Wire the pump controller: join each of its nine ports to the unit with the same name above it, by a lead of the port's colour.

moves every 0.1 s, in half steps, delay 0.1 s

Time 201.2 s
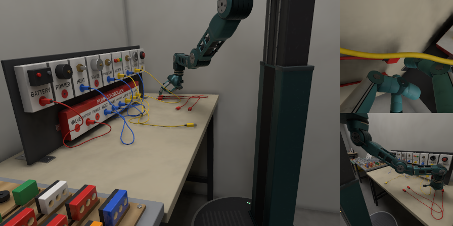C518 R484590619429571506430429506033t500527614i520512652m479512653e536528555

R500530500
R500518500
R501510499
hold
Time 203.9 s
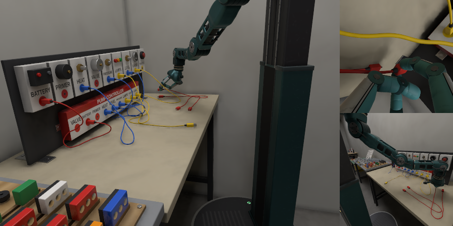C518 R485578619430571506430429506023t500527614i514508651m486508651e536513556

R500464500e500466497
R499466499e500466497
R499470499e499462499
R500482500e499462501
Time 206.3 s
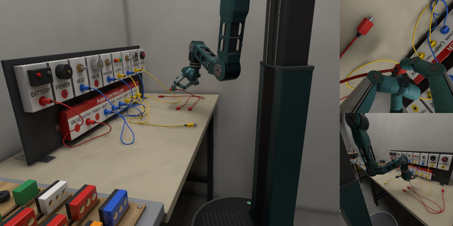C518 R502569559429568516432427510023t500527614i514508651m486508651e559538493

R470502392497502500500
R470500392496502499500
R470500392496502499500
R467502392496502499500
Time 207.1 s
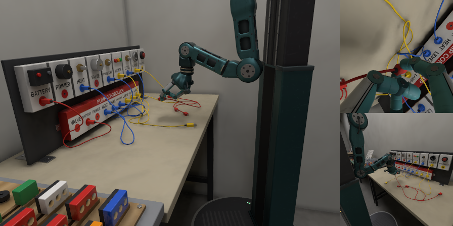C518 R489570513431571517431429515023t500527614i514508651m486508651e576536487

R461502392499502501500
R460500394499502501500
R459500392497502503500
R459500392497504503500
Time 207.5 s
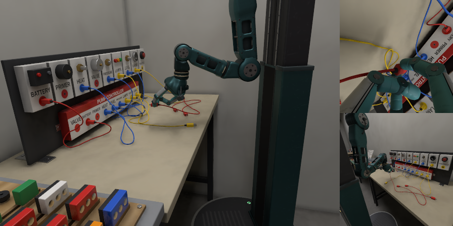C518 R481570490431570518432429517023t500527614i514508651m486508651e569537493

R459502392
R453502392499502501500
R449502397497502500500
R441504406499502499500
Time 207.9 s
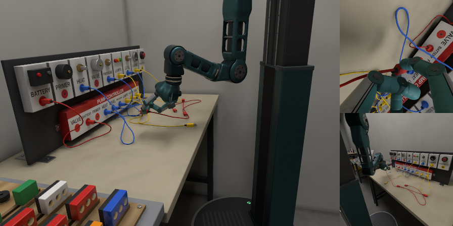C518 R472571467431569520434428519023t500527614i514508651m486508651e554538487

R428508419500502494500
R412516445
R399522473499500499500
R394524505499500501500
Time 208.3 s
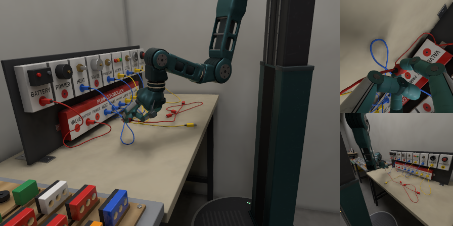C518 R455573452433571522432429520023t500527614i514508651m486508651e535533476

R395524524
R399522534
R408520534
R423516529
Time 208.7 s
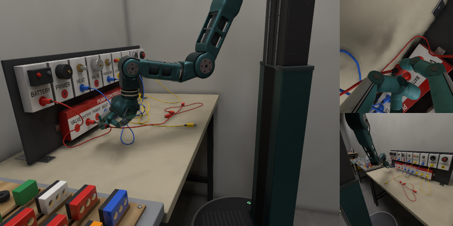C518 R433578457432570522433429521023t500527614i514508651m486508651e519526474

R437510523
R457506517
R473504511
R487502507
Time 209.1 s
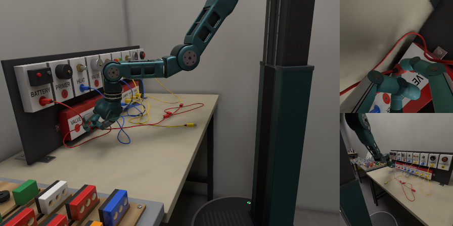C518 R421581461432570521433429521023t500527614i514508651m486508651e510520474

hold
hold
hold
hold
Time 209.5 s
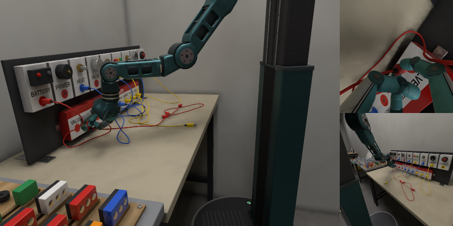C518 R420581462432570521433429521023t500527614i514508651m486508651e510519474

R497502500501500501500
R493502502
R487500502500500503500
R485500505
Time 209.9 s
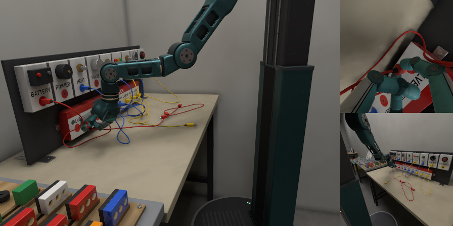C518 R419581462432570522433428520023t500527614i514508651m486508651e509519474

R483500506
R483500506
R487500505
R490498502
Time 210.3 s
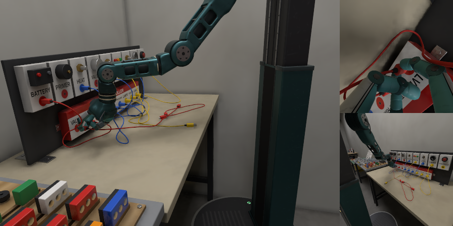C518 R416581463431569522434428521023t500527614i514508651m486508651e506516474

R493498502
hold
hold
hold
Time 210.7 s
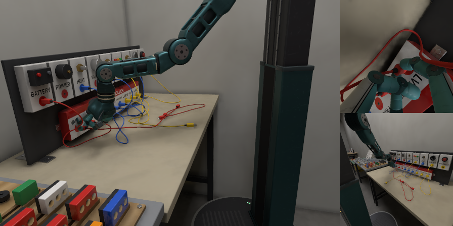C518 R415581463431569522434428521023t500527614i514508651m486508651e505516474

R484502502
R475502506
R468500508
R468498508
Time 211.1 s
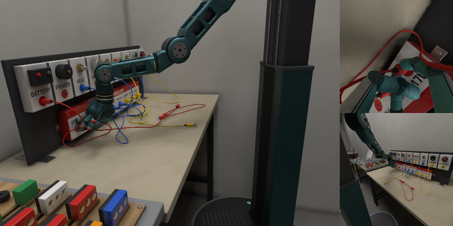C518 R414581464431569522434428521023t500527614i513508651m486508651e501512473

R472498507
hold
hold
R483498503
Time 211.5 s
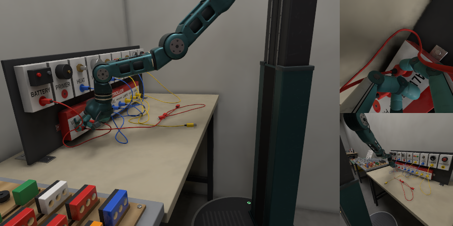C518 R413582464432570522433428520022t500527614i513507650m486508650e500511473

R492498500
R500500497
R506500497
R506500497
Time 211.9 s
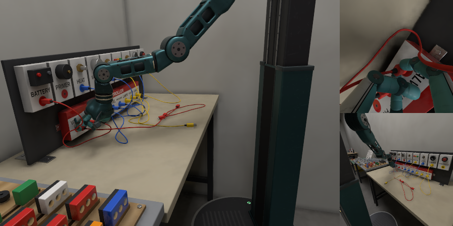C518 R414581464431569522434428521023t500527614i513508650m486508651e504514474

hold
R504500498
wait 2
Ri498499497m502499497
Ri509505498m490506499
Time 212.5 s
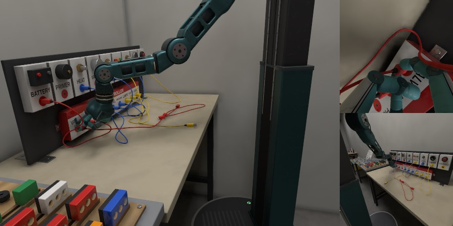C518 R414581464431569522434428521023t500527614i514508651m486508651e504515474

Ri509505498m491505498
Ri510506498m490506498
Ri505503502m497502501
Ri500500503m501499503
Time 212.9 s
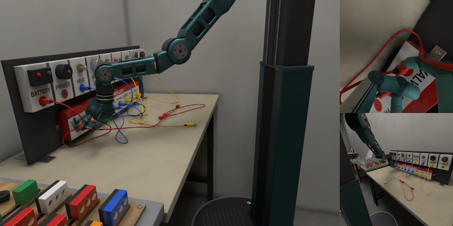C518 R414581463431569521434428520038t500527614i523513648m476514649e504515474

Ri497498503m504498503
Ri496498502
hold
hold
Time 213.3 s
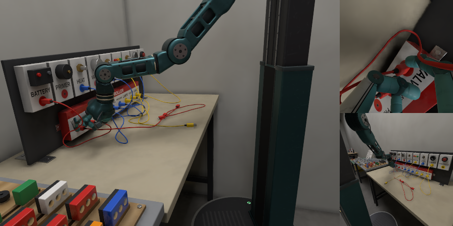C518 R414581463431569521434428521035t500527614i521512652m479512652e504515474

hold
hold
R513496495
R531490491
R556486481
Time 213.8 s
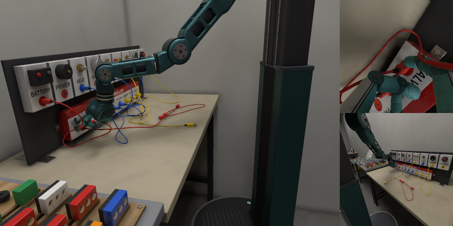C518 R416581463431569521434428521033t500527614i520512652m479512652e508518474

R576480478
R591478479500504500500
R600476487500508500500
R603480501501512499500
